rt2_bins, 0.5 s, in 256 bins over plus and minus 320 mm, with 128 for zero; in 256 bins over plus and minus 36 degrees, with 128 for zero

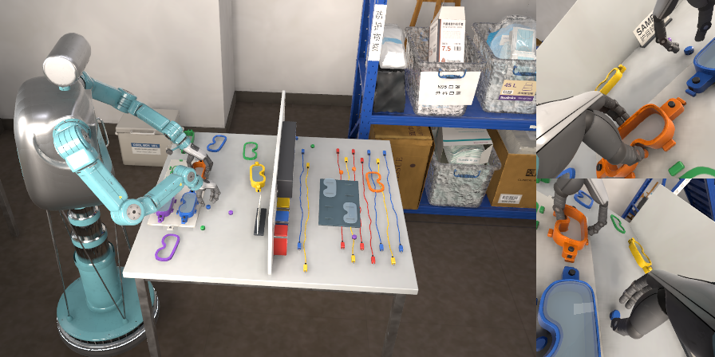R 497 -116 35, 0 0 -100, 92 39 0, 29, tips 15 25 124, 21 69 125, 4 69 126. L 510 109 34, 1 1 -100, -93 38 0, 52, tips 15 -13 124, 21 -80 125, 4 -80 125. Base. Camera 195 -1877 1483, 24 76 -60, 95 -30 1

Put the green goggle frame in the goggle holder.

0 128 128 122 130 127 128 194 128 130 128 128 126 128 128 126 128 128 151 140 128 128 128 111 128 128 128 128 127 128 128 128 128 128 128 128
